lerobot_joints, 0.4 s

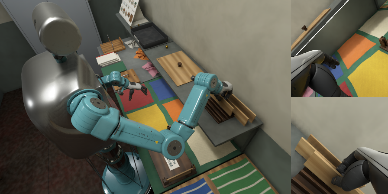R joints 43 30 -23 92 22 -81 28, 591 -302 408, 12 -2 -99, 98 -14 12, 0, tips 15 38 124, 20 53 126, 5 54 125. L joints -11 14 -28 127 -8 -75 22, 322 124 224, 0 0 -100, -99 17 0, 96, tips 15 12 123, 21 -106 124, 4 -106 125. Torso joints 528. Base. Camera 58 -636 1064, 26 63 -73, 86 -50 -12
{"right_j1.pos": 43.2, "right_j2.pos": 30.4, "right_j3.pos": -23.0, "right_j4.pos": 92.0, "right_j5.pos": 22.5, "right_j6.pos": -81.2, "right_j7.pos": 27.8, "right_grip.pos": 0, "right_thumb_x.pos": 15.2, "right_thumb_y.pos": 38.5, "right_thumb_z.pos": 123.9, "right_index_x.pos": 20.2, "right_index_y.pos": 53.2, "right_index_z.pos": 125.6, "right_middle_x.pos": 4.6, "right_middle_y.pos": 53.8, "right_middle_z.pos": 125.2, "left_j1.pos": -11.1, "left_j2.pos": 13.8, "left_j3.pos": -27.8, "left_j4.pos": 126.6, "left_j5.pos": -7.6, "left_j6.pos": -74.8, "left_j7.pos": 22.4, "left_grip.pos": 100, "left_thumb_x.pos": 15.2, "left_thumb_y.pos": 12.0, "left_thumb_z.pos": 123.1, "left_index_x.pos": 21.2, "left_index_y.pos": -105.7, "left_index_z.pos": 124.2, "left_middle_x.pos": 4.1, "left_middle_y.pos": -106.2, "left_middle_z.pos": 125.3, "t1.pos": 528.0, "forward.pos": 0.0, "left.pos": 0.0, "turn_left.pos": 0.0}

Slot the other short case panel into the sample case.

{"right_j1.pos": 41.2, "right_j2.pos": 33.0, "right_j3.pos": -20.9, "right_j4.pos": 103.4, "right_j5.pos": 25.7, "right_j6.pos": -88.7, "right_j7.pos": 28.8, "right_grip.pos": 0, "right_thumb_x.pos": 18.3, "right_thumb_y.pos": 65.6, "right_thumb_z.pos": 110.6, "right_index_x.pos": 19.5, "right_index_y.pos": 34.0, "right_index_z.pos": 116.6, "right_middle_x.pos": 4.8, "right_middle_y.pos": 45.8, "right_middle_z.pos": 120.2, "left_j1.pos": -11.2, "left_j2.pos": 13.8, "left_j3.pos": -27.9, "left_j4.pos": 126.6, "left_j5.pos": -7.7, "left_j6.pos": -74.8, "left_j7.pos": 22.4, "left_grip.pos": 100, "left_thumb_x.pos": 15.2, "left_thumb_y.pos": 12.0, "left_thumb_z.pos": 123.1, "left_index_x.pos": 21.2, "left_index_y.pos": -105.7, "left_index_z.pos": 124.2, "left_middle_x.pos": 4.1, "left_middle_y.pos": -106.2, "left_middle_z.pos": 125.3, "t1.pos": 528.0, "forward.pos": 0.0, "left.pos": 0.0, "turn_left.pos": 0.0}
